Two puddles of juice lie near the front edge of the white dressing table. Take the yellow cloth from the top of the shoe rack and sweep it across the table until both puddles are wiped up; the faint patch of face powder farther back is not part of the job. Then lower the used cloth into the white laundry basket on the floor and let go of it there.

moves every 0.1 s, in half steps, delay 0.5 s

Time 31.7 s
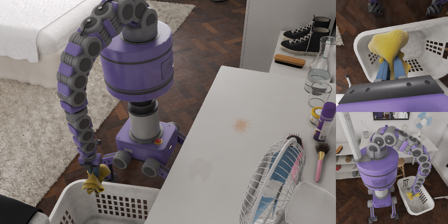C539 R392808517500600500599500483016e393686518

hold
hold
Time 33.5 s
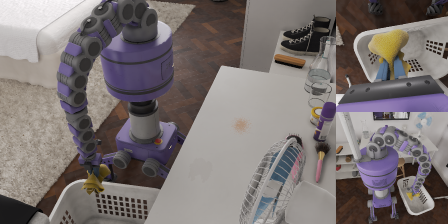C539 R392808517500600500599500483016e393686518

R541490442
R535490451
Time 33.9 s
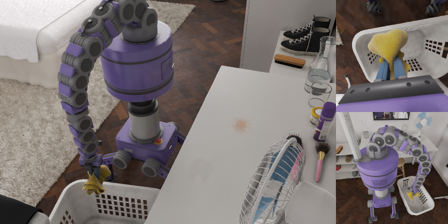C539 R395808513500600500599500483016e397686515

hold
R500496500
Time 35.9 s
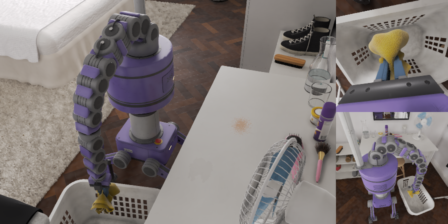C539 R403829501500600500599500483016e407707506

hold
hold
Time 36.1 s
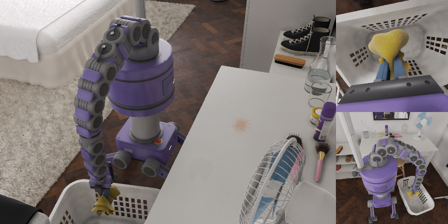C539 R403831502500600500599500483016e407709506

hold
hold
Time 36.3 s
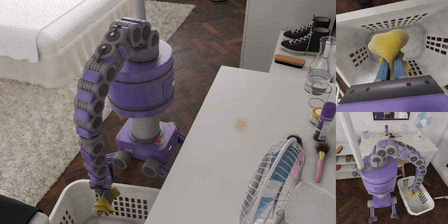C539 R403831501500600500598500483016e407709506

R500498502500500500540
R500498502500500500540
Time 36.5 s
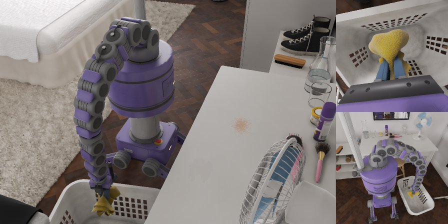C539 R403831501500600500598500483016e407709506

R500498500500502500538
hold
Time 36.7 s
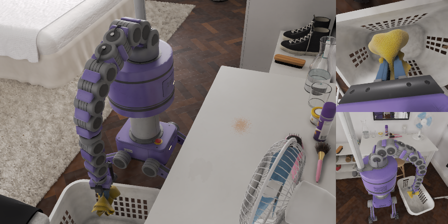C539 R403831501500600500598500483016e407709506

hold
hold
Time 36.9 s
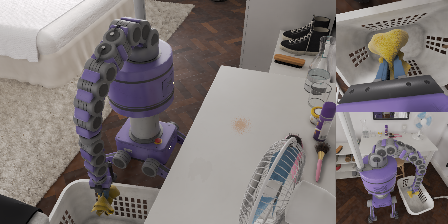C539 R403832501500600500599500483027e407709506

hold
hold
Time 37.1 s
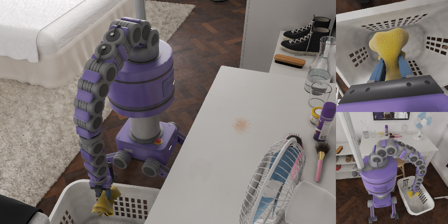C539 R403832501500600500599500483045e407709506

R502494500500500500506
R502476500
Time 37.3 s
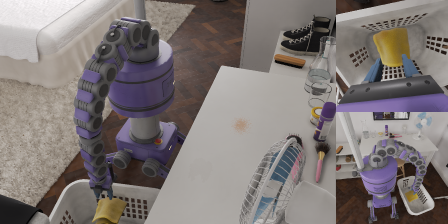C539 R403832501500600500598500482063e407709506

R500454502500500502511
R500432502
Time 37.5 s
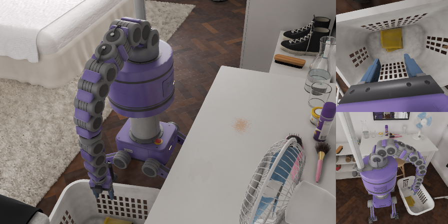C539 R403832501500600500598500482065e407709506

R501416502500500498509
R500410500
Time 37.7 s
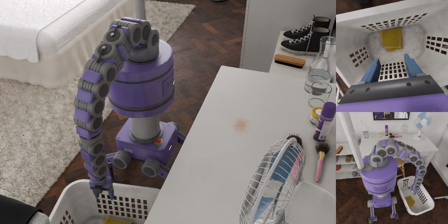C539 R403831501500600500598500482070e407709506

R500414500500500500505
R501434502
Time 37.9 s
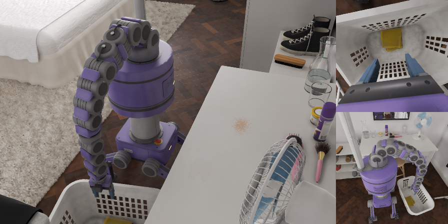C539 R403827501500600500598500482080e406704505

R498454500
R501470502
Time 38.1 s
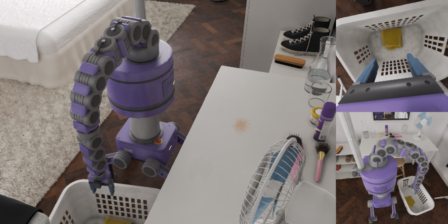C539 R403818501500600500598500482089e405695504

hold
hold
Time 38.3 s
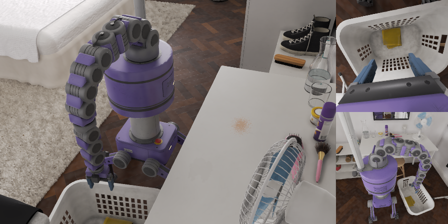C539 R403808501500600499598500482094e404686503

hold
hold
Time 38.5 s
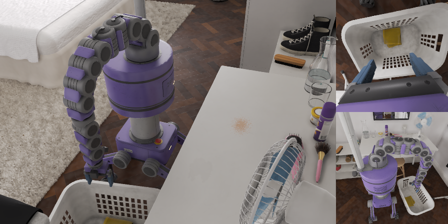C539 R402803501500600499598500482094e403681503

hold
hold
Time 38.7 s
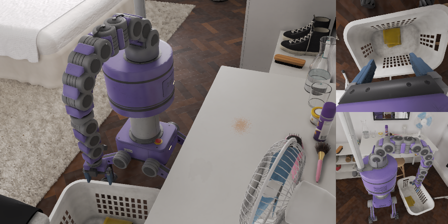C539 R403801501500600500598500483094e404679502

R503498503
hold
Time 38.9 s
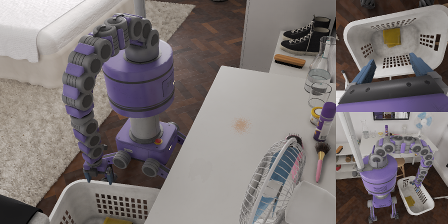C539 R403802501500600500598500482094e404679502

hold
R502498500500500500500
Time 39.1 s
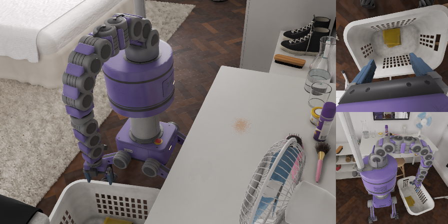C539 R403802501500600500598500482094e404679502

hold
hold
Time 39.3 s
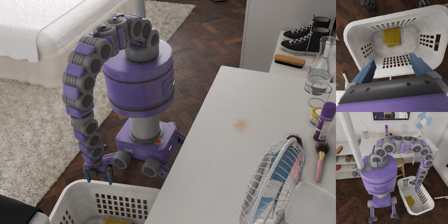C539 R403802501500600500598500482094e404679502

hold
hold
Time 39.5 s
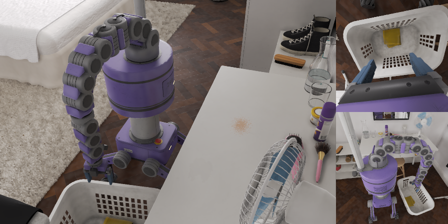C539 R403802501500600500598500482094e404679502

hold
hold
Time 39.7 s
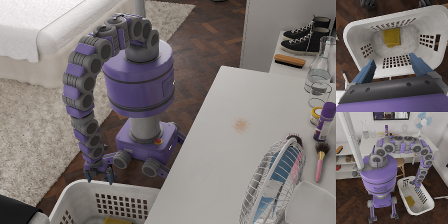C539 R403802501500600500598500482094e404679502

hold
hold
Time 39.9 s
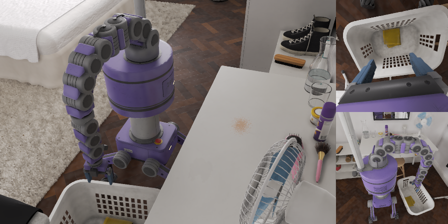C539 R403802501500600500598500482094e404679502

hold
hold
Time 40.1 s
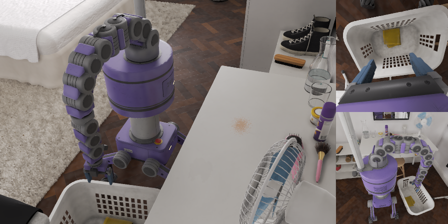C539 R403802501500600500598500482094e404679502

hold
hold
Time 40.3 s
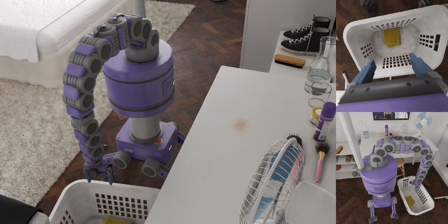C539 R403802501500600500598500482094e404679502

hold
hold
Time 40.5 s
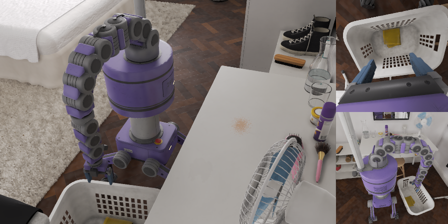C539 R403802501500600500598500482094e404679502

hold
hold
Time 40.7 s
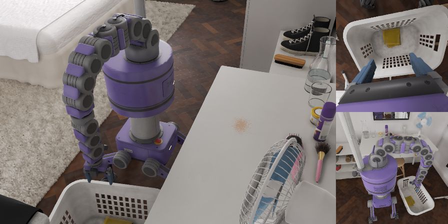C539 R403802501500600500598500482094e404679502

hold
hold
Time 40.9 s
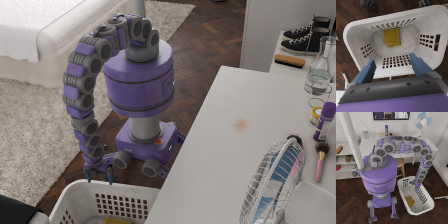C539 R403802501500600500598500482094e404679502

done
